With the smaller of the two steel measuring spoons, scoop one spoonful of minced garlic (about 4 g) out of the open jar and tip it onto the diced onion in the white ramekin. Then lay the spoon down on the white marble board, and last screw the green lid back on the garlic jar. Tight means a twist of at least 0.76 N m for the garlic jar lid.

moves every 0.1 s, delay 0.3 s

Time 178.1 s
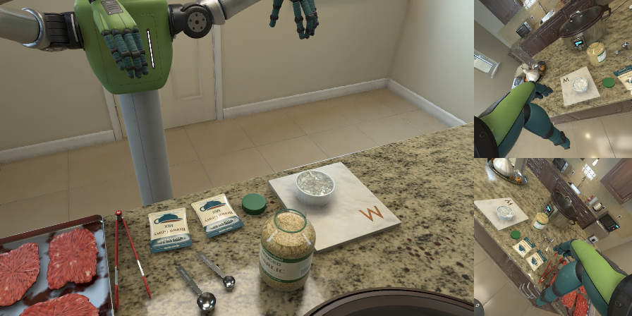C537 R437580444500600501562501421096t515488623i521606624m504606625r487607622l472604602e339550448 L532573487500600500437500578096t515512623i521394624m504394625r487393622l472396602e539556583

hold
L501500500
L505501500499499501500
L511502500498498502500
L518504500496497503500e504515504
L525506500495497504500e506521505
L530509499494496505500e508528503
L534514497494496506500e509534500
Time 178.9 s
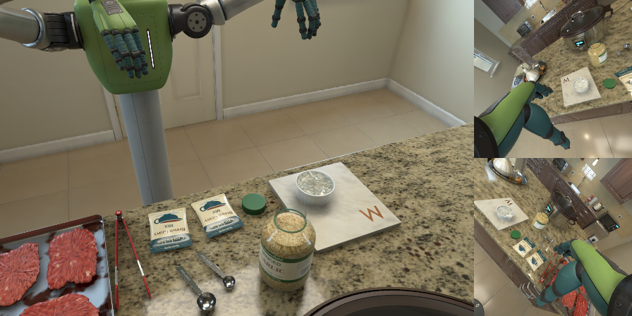C537 R437580444500600501562501421096t515488623i521606624m504606625r487607622l472604602e339550448 L535574487498600498436500577096t515512623i521394624m504394625r487393622l472396602e540560584

L535519494494496507500e509538496
L535524489494496507500e509542491
L532530482494497507500
L527535474495499507500e507545477
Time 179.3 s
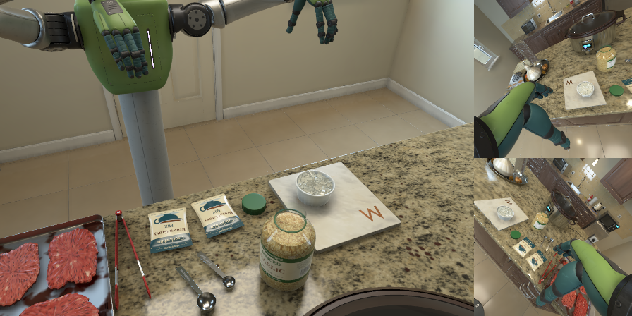C537 R437580444500600501562501421096t515488623i521606624m504606625r487607622l472604602e339550448 L546578487491599490432501574096t515512623i521394624m504394625r487393622l472396602e543570585

L520538466496501506500
L511536457497503504500
L501536449498505502500e501534454
L491532441499507500500e498525449
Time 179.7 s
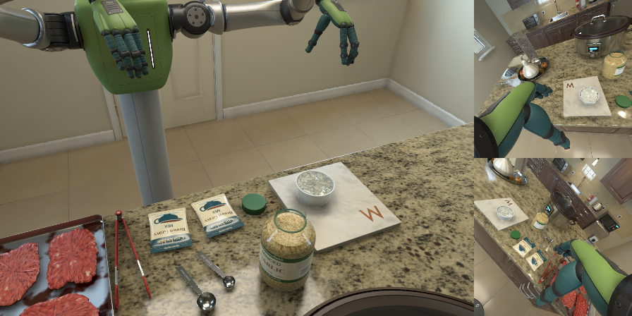C537 R437580444500600501562501421096t515488623i521606624m504606625r487607622l472604602e339550448 L560591479481596481430500571096t515512623i521394624m504394625r487393622l472396602e546589578

L482525438499508498500e495518445
L474518436500509495500e492512443
L468510436500510493500e489504443
L463503439500510491500e487497445
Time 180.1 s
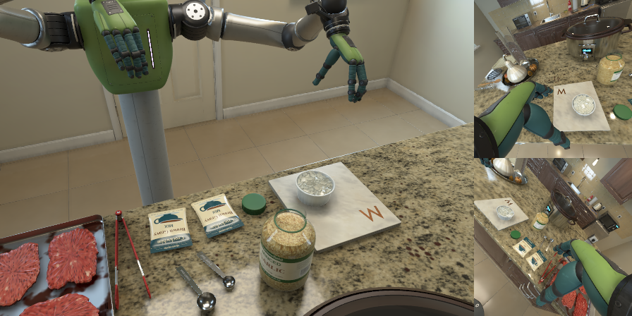C537 R437580444500600501562501421096t515488623i521606624m504606625r487607622l472604602e339550448 L561606457475595480435499576096t515512623i521394624m504394625r487393622l472396602e547604558

L462497445500509489500e485491450
L463492451500509488500e484487455
L466489458499508488500e484486461
L469487464499507489500e485485468
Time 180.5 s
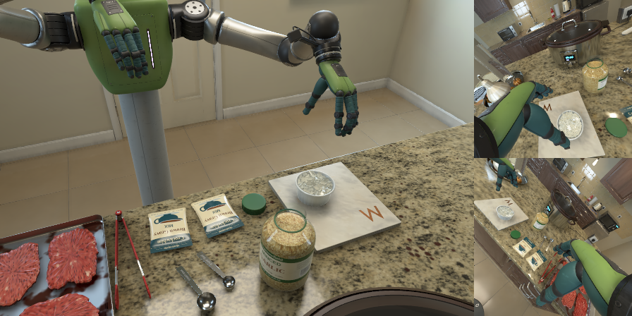C537 R437580444499600501562501421096t515488623i521606624m504606625r487607622l472604602e339550448 L546610426483597485449504586096t515512623i521394624m504394625r487393622l472396602e541605528

L474487472499506491500e487486475
L480489479499504492500e489489481
L486493486499503494500e493492488
L492496493499502497500
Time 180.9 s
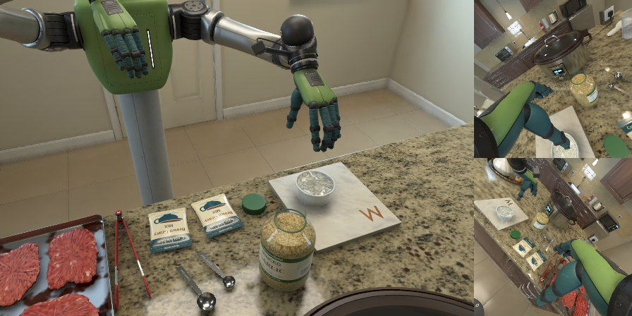C537 R437580444500600501562501421096t515488623i521606624m504606625r487607622l472604602e339550448 L532605409498599486461512591096t515512623i521394624m504394625r487393622l472396602e535599512

hold
hold
hold
hold
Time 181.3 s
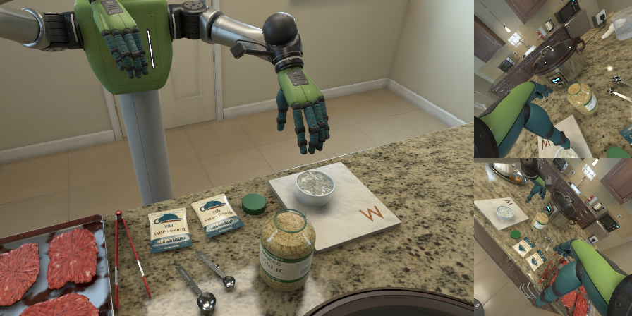C537 R437580444500600501562501421096t515488623i521606624m504606625r487607622l472604602e339550448 L527603404505599485466516593096t515512623i521394624m504394625r487393622l472396602e533597509

L499504488t500497501i500503501m500503500r500503500l500502501
L498508474t500492501i500508501m500509500r500509500l500506503
L497511463500500499500t500495501i500505501m500501500r500506500l500504502
L497513458t500484503i500508502m500505500r500507500l500505503
L497516455499499499500t500497500i500503500m500504500r500503500l500499500
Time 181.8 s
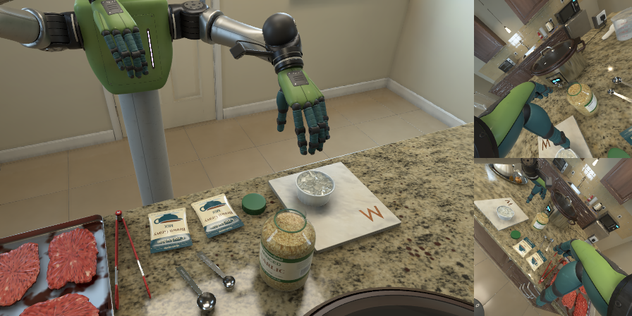C537 R437580444500600501562501421096t515488623i521606624m504606625r487607622l472604602e339550448 L527603402505599485466516593096t515512623i521395624m504394625r487394622l472396603e532597508

L496518454t500497500m500505500r500504500l501500500
L497520460m500504500l500502501
L497521469t500497500i500501500l500504502
L499524480t500483501i500508501m500506500
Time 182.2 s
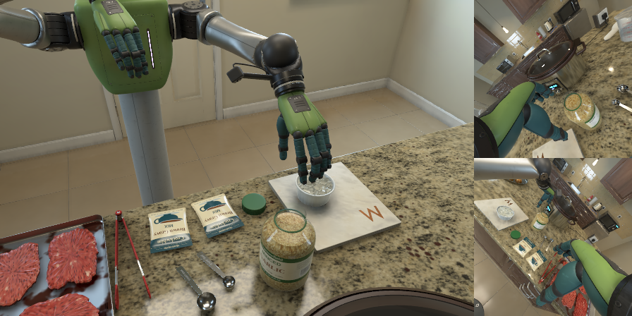C537 R437580444500600501562501421096t515488623i521606624m504606625r487607622l472604602e339550448 L526610382506599485466516593081t515499626i521405626m504402625r488403622l472401605e516594490

L499524489t500498500i500501500m500501500
L500522495t500492500i500505500m500503500
L500519498t500511499i500496499m500498500
L501517500t500508499
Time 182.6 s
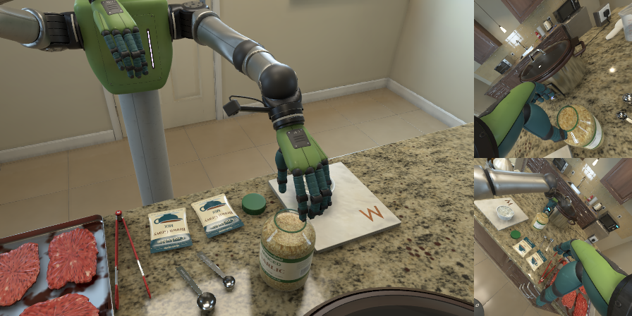C537 R437580444500600501562501421096t515488623i521606624m504606625r487607622l472604602e339550448 L525619370506599485466516593069t515492626i521409626m504407625r488405622l472404607e505593483

L501512500499500500500t500509498
L501506500t500503499
hold
Lt500498500
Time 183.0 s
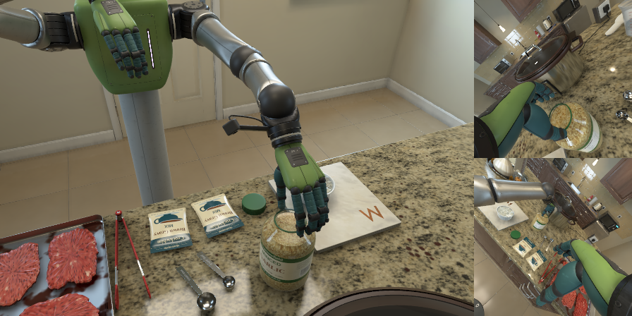C537 R437580444500600501562501421096t515488623i521606624m504606625r487607622l472604602e339550448 L525627369506599485466517593079t515500625i521406626m504406625r488405622l472404607e505597483

hold
Lt500496500i500503500m500503500r500503500l500502501
Lt500493500i500505500m500505500r500505500l500504502
Lt500493500i500505500m500505500r500505500
Lt500494500i500505500m500505500r500505500l501504501
Lt500499500i500505500m500505500r500505500l501506501
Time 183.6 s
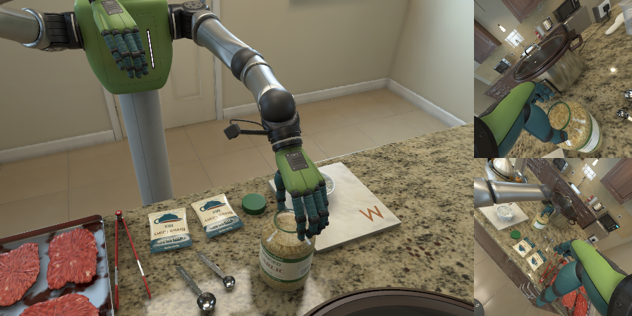C537 R437580444500600501562501421096t515488623i521606624m504606625r487607622l472604602e339550448 L526628369506599484466517592077t515499624i521407625m504407625r488406622l472405607e505597484

Li500505500m500505500r500505500l500507501
Li500505500m500505500r500505500l500506500
Li500505500m500505500r500505500l500505500
Li500505500m500505500r500505500l500504500
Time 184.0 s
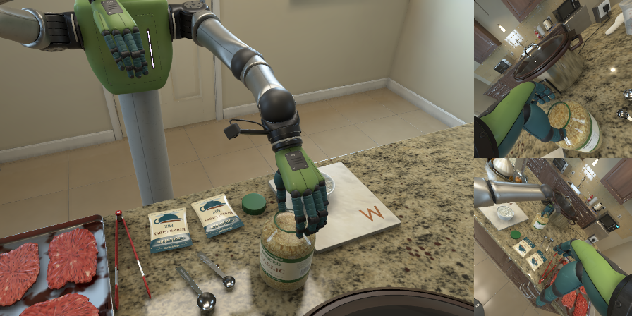C537 R437580444500600501562501421096t515488623i521606624m504606625r487607622l472604602e339550448 L526628369506599484466517592068t515496624i521414625m504414625r488413622l473413609e506597484

Li500505500m500505500r500505500l500505500
Li500505500m500505500r500505500l500505500
Li500505500m500505500r500505500l500504500
Li500505500m500505500r500505500l500505500
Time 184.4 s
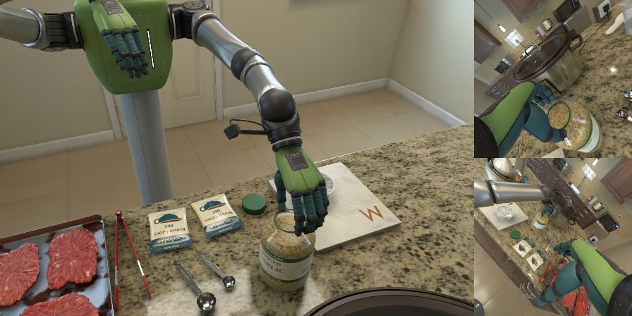C537 R437580444500600501562501421096t515488623i521606624m504606625r487607622l472604602e339550448 L526627369506599484466517592063t515497624i521419625m504419625r488418622l473419609e506597484

Li500505500m500505500r500505500l500505500
Li501500500m500505500r500505500l500505500
Lt500491500i500503499m500501499r500505500
Lt501476499i500510498m500504498
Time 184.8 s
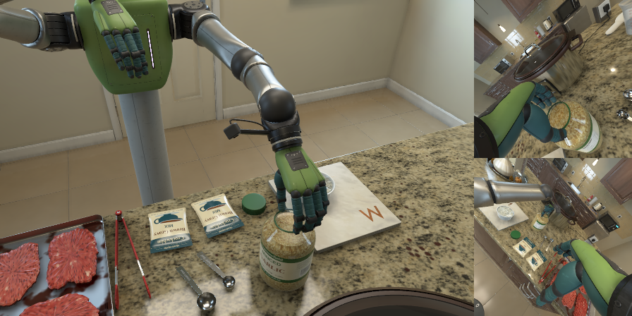C537 R437580444500600501562501421096t515488623i521606624m504606625r487607622l472604602e339550448 L526627369506599484466517592057t515497624i521425625m504425625r488424622l473424609e505597484

Lt502464495i499517496m500508497
L500500500t502460493i499519495m500510497
Li499521495m500512497r500501500
Lr500502500l500502500
